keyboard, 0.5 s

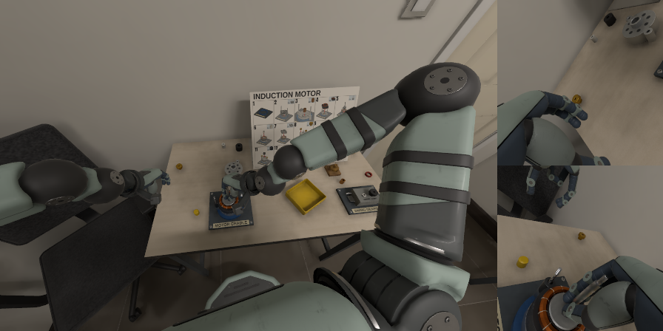R -65 472 257, -24 96 -12, -65 -7 76, 0, tips 12 32 104, 19 42 105, 5 46 105, -8 36 47. L -270 451 267, -1 100 -1, -3 -1 -100, 48, tips 12 -9 104, 20 -69 105, 5 -70 105, -8 -34 56. Base. Head -16 51. Camera 561, 0 78 63, 100 0 0

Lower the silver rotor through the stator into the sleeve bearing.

R> f3 thumb 2 -1 0
